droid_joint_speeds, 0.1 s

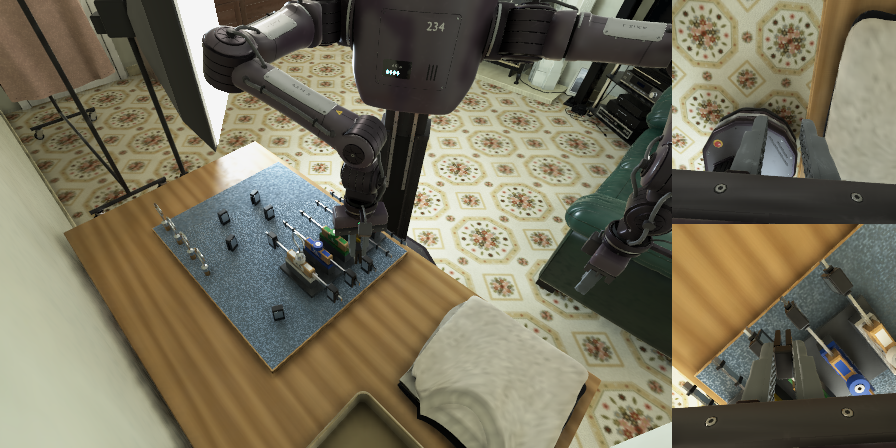R joints 92 22 -108 102 -70 -6 -32, 440 -48 907, 7 2 -100, 36 -93 1, 14. L joints 113 75 -130 99 -72 3 -9, 427 431 926, 0 0 -100, 85 -53 0, 28. Torso joints 774. Base. Camera 958 25 1542, -67 -16 -73, -24 97 0

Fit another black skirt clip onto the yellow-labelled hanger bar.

[0.20, -0.06, -0.17, 0.34, 0.24, 0.08, -0.36, 1.00, 0.07, 0.02, 0.03, 0.03, -0.09, 0.02, 0.00, 0.74, -0.030, 0.000, 0.000, 0.00]
